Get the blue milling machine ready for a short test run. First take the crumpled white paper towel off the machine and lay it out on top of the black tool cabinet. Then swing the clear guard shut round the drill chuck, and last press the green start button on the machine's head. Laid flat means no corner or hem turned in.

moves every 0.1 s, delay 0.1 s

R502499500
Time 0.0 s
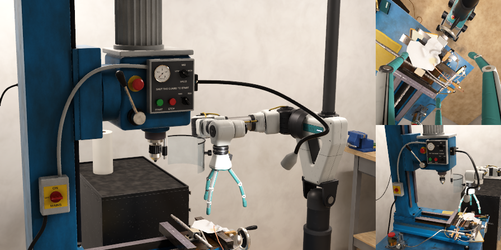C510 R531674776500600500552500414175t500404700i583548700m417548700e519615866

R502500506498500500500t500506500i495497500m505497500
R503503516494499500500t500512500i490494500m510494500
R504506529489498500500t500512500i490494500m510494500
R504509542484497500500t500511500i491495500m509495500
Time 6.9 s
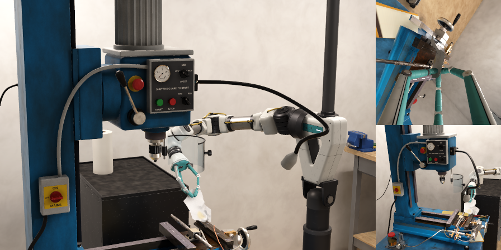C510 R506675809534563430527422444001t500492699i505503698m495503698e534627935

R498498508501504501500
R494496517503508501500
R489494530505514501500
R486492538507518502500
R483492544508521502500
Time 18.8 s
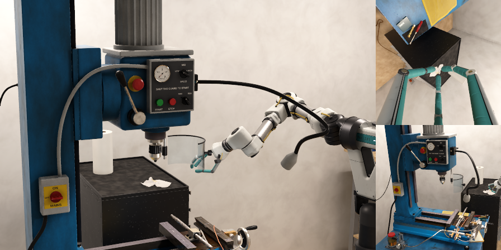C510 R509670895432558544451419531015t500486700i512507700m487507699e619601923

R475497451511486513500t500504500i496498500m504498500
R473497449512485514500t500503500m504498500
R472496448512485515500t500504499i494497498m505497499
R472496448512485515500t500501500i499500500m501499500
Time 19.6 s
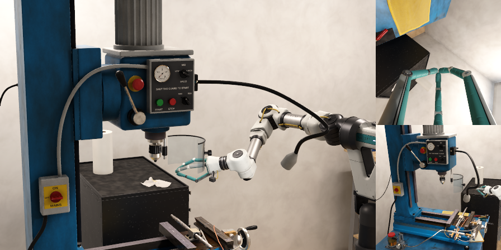C510 R488666861407522528475403495003t500492699i507504700m493504699e597616911

R491490452511484516500
R500486453511485516500
R510483455511485516500
R519479457510485516500
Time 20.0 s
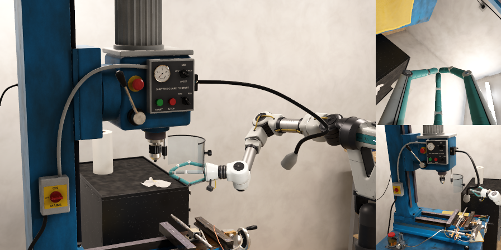C510 R484662844401502513495402480003t500492699i507504700m493504699e592622906

R529476459509484516500
R537473460509485516500
R541471461508485516500
R542470461507486516500
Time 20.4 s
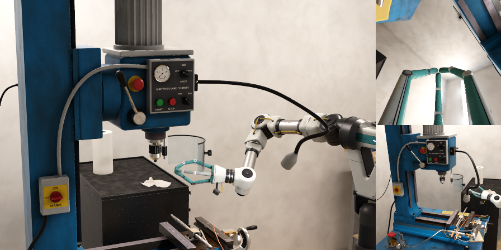C510 R494653829401484495517406470003t500492699i507504700m493504699e592623906

R539469460505487515500
R536470459504488514500
R531469457502488512500
R527469457501489511500e492503492
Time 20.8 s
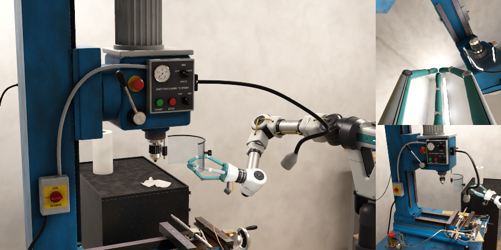C510 R506642814407469479537412469003t500492699i507504700m493504699e592624906

R524469456500489510500e490503490
R521470456499490510500e487504487
R519470455498490509500
R517471456497491508500
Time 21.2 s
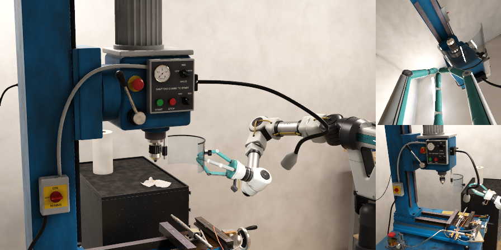C510 R514632799415459468550417474003t500492699i507504700m493504699e587626901

R516473460497492507500
R514476466498493506500
R510484478
hold
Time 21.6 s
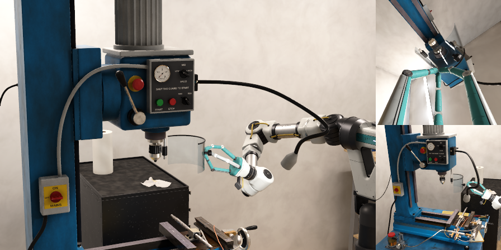C510 R519623785421451462558421481003t500492699i507504700m493504699e583629896

R503496496500499501500
R502498499
hold
hold
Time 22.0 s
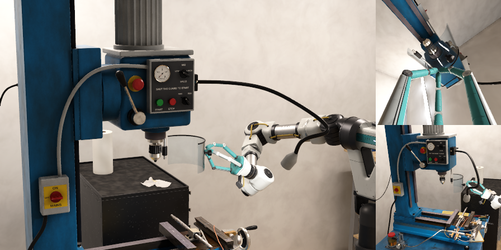C510 R520622784422450461559421482003t500492699i507504700m493504699e583629895

hold
hold
R503499500
hold
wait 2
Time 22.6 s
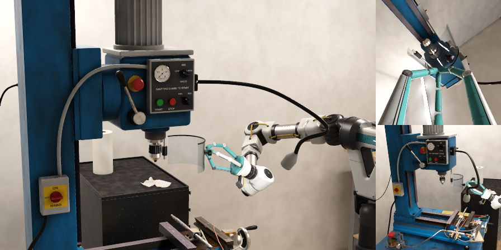C510 R520622784422450461559421482003t500492699i507504700m493504699e583629895

hold
R500498491
R498498483
R496498474500501500500
R494499469500502500500
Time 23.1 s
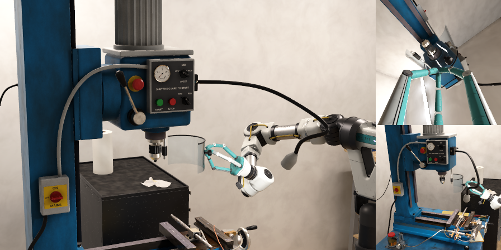C510 R519622780422450462559421482003t500492699i507504700m493504699e580631892

R494498464500505499500
R493497460501508498500
R491497457501511497500e477519449
R488498456502512496500
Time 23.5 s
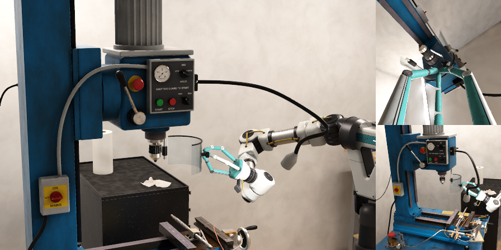C510 R516622768419452467556421477003t500492699i507504700m493504699e573638878

R485498458501512496500
R481498460501512496500
R477497464501512496500i502501500
R474497466501512496500e490508449
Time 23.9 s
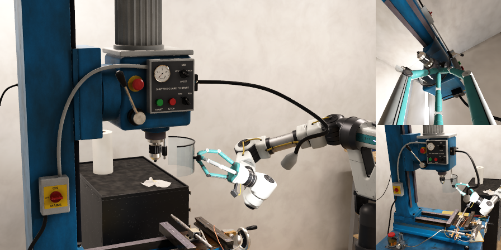C510 R509622755413456479549419469002t500492699i506503699m493504699e568644858

R471497469501512496500e492505451
R469497472501512496500i503501501e493502452
R469497476501511497500e496502457
R472498481500510497500e497500463
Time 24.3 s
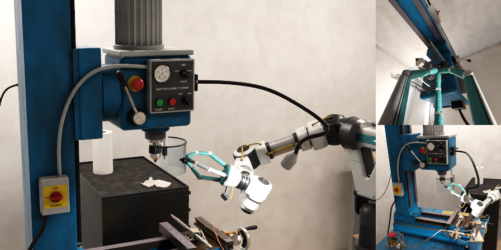C510 R498622746409459491541417462003t500492699i507504699m493504699e565645841

R477498486500508497500i503501501
R483498491500506498500
R487498494500504498500i502502501
R490498495500503499500
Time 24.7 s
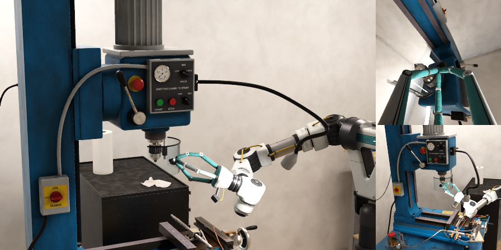C510 R490622743408462499535416459004t500492699i508504700m493504699e565645833

R494498497500502499500i500501500
Ri499499499
Ri499499500
hold
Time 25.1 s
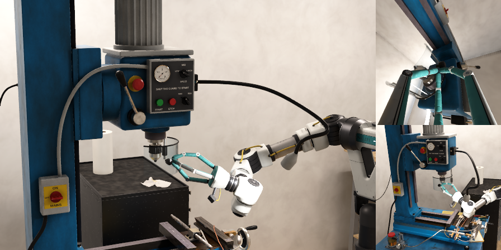C510 R488622742407463500534416458004t500492699i508505699m493504699e565645831

hold
R507494491
R513488481
R516477469501502501500
R514466463501504502500e501488458
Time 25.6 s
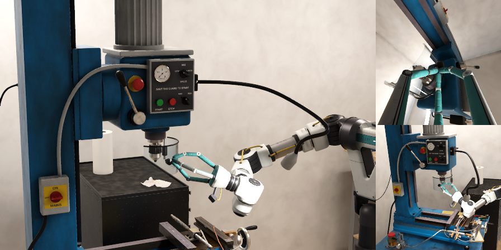C510 R490620739407463500534416458003t500492699i507504700m493504699e565645826

R506455462501508503500e502480448
R498446463500511504500e504473442
R493443467500512504500e507471440
R491441471501513504500e510469442
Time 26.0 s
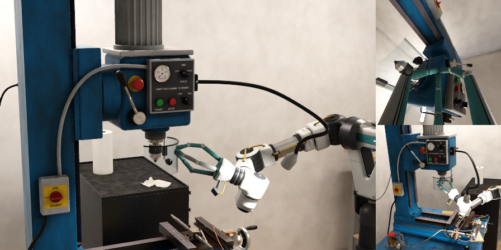C510 R491605727409459509533417454003t500492699i507504700m493504699e566637807

R490441476501513504500e513467447
R490441481501513504500
R490444486501512504500
R490448489501511504500
